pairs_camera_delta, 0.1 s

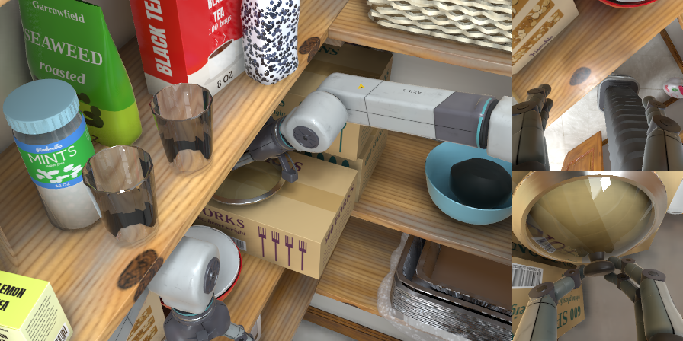R -34 -36 1142, -55 17 82, -70 44 -57, 24, tips 0 -22 145, 12 22 147, -12 17 146. L -77 291 908, 4 72 69, 94 -26 21, 126, tips 0 75 145, 12 -74 147, -12 -74 147. Camera 1877, -4 -72 -70

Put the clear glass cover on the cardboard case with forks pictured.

R: position x=+0 y=+1 z=+1 rotation rx=+0.0 ry=+0.1 rz=-0.1 grip=-14 thumb thumb_x=+0 thumb_y=+4 thumb_z=-1 index index_x=+0 index_y=-7 index_z=-2 middle middle_x=+0 middle_y=+2 middle_z=+0 | L: position x=+0 y=+0 z=+0 rotation rx=+0.0 ry=+0.0 rz=+0.0
